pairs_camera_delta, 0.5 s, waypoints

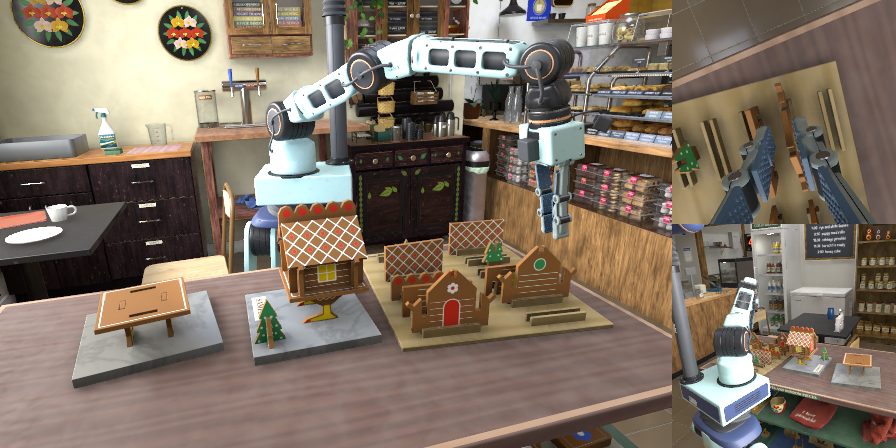R 394 0 791, 21 92 33, 14 30 -94, 22. Base. Camera 427, -4 -95 -31

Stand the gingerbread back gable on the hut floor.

position x=+1 y=+62 z=+19 grip=-1 | base forward=+0 left=+0 turn_left=+0.0
